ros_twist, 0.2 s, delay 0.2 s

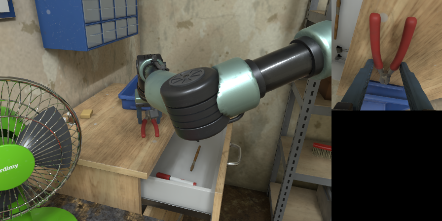R 512 -218 186, 20 -46 -86, 92 39 0, 48. Camera 247 468 558, 27 -87 -42, -96 -30 1

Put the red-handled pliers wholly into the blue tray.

twist: {linear: {x: 0.029, y: -0.163, z: 0.107}, angular: {x: 0.00, y: 0.00, z: -0.03}}
gripper: {position: 0.038}
